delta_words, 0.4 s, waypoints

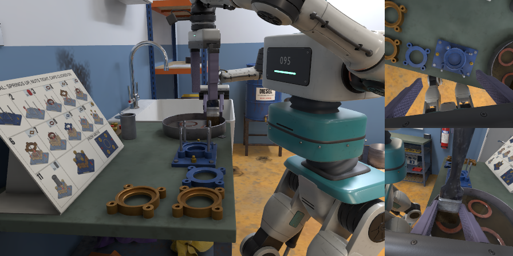R 75 259 1141, -9 43 -90, -99 1 11, 50. L 29 127 835, 0 100 0, -30 0 95, 128. Base. Camera 331, -1 27 96, 100 2 0

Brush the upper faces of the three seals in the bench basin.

R right 13 down 2 away 2 tipaway 1 close 10 L right 0 B500500500
